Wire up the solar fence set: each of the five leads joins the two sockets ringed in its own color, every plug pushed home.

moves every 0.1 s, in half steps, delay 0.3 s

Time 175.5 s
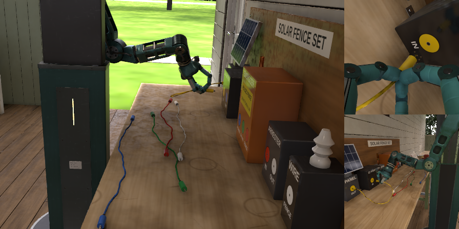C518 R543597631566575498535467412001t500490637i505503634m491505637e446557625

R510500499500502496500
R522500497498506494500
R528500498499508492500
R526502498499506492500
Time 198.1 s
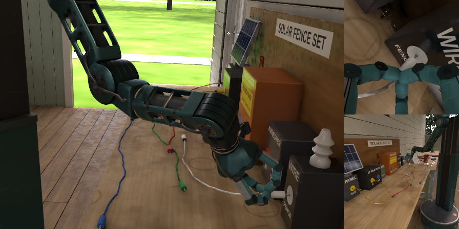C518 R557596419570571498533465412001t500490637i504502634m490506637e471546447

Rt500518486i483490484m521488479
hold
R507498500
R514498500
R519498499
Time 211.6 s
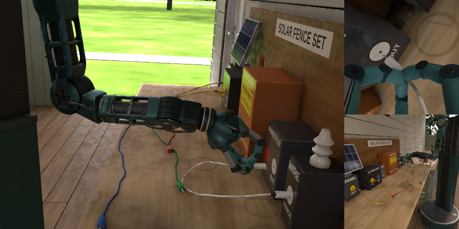C518 R555597453566575498425566503000t500495634i509505638m491505638e440562476

R514498500
R516498499
hold
hold
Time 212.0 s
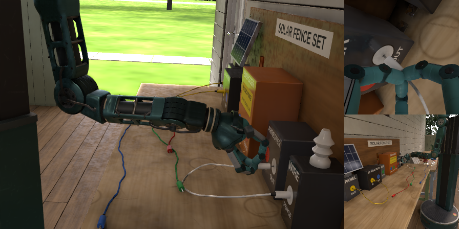C518 R557597453566575498425566503000t500495634i509505638m491505638e443562475

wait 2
R512498499
R516498499
R522498497
R525498498
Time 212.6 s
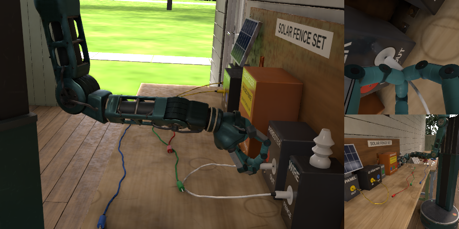C518 R558597453566575498425566503000t500495634i509505638m491505638e444562475

R528496498t500512491
R531498499
hold
hold
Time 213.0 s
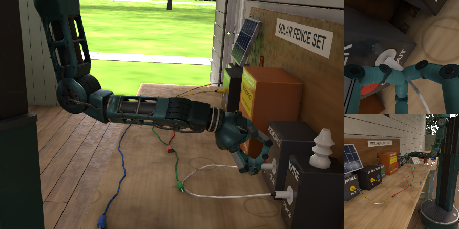C518 R559597453566575498425566503000t500496633i509505638m491505638e446562474

R513498498
R504500499500500500500i476486477m522487478
R502500499t500507495i482490483m517490484
Rt500497500i494497493m506497493
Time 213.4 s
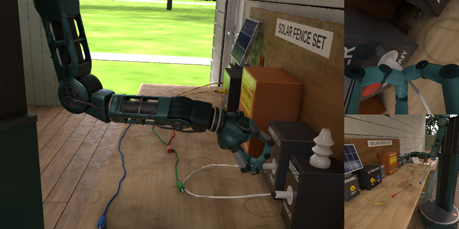C518 R560597453566576498425566503000t500496633i509505638m491505638e447561474

Rt500490503i503502498m497502498
R503500501t500490503i505503498m496503498
Rt500491504m495503500
Rt500493503
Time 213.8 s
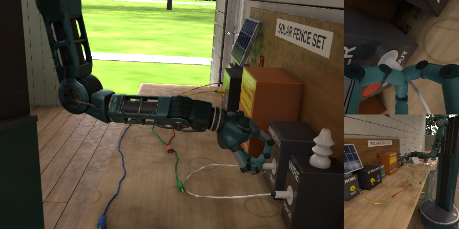C518 R560597453565576498424565503001t500495633i509505638m491505638e446562474

Rt500498501m499501501
Rt500498500i502501501m498501501
R494498499t500493500i507504501m494504500
R492496498
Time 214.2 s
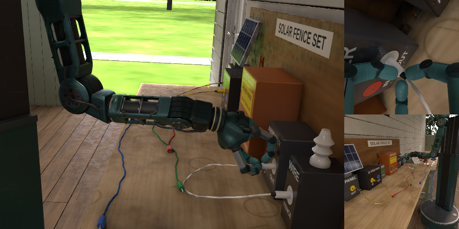C518 R560597453566576498425566503015t500484637i513508636m486508636e446561474

R488488501i505503500
R482478502
R471462503
R459452504496498501500
